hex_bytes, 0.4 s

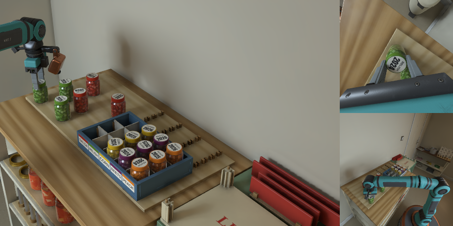R -491 854 1580, 0 100 0, 11 0 99, 49. Camera 946, 2 53 85, 100 -3 0

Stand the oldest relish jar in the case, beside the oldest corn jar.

7EF7EC6C2800800800A49
